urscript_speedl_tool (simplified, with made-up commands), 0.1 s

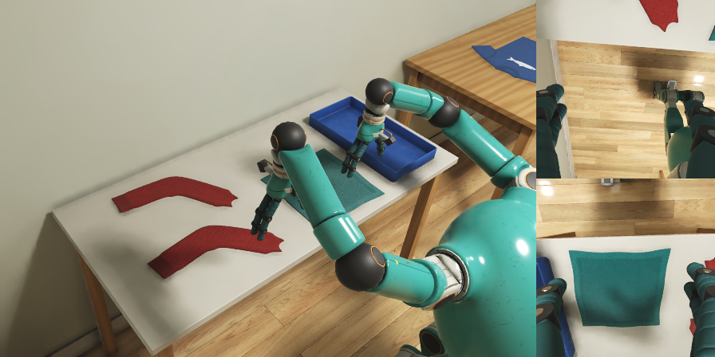R 326 942 1187, 0 100 0, -76 0 -65, 126, tips 0 -75 146, 12 74 147, -12 74 147. L 73 879 877, 0 100 0, 76 0 66, 126, tips 0 75 145, 12 -74 147, -12 -74 147. Base. Camera 1976, 3 65 76, 100 -5 0

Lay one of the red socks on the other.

right: speedl(in_tool([0.000, 0.000, 0.000, 0.00, 0.00, 0.00]), a=5)
right: rq_move(0)
right: set_thumb([0.000, 0.000, 0.000])
right: set_index([0.000, 0.000, 0.000])
right: set_middle([0.000, 0.000, 0.000])
left: speedl(in_tool([0.000, 0.000, 0.000, 0.00, 0.00, 0.00]), a=5)
left: rq_move(0)
left: set_thumb([0.000, 0.000, 0.000])
left: set_index([0.000, 0.000, 0.000])
left: set_middle([0.000, 0.000, 0.000])
set_base([0.076, 0.175, -0.07])
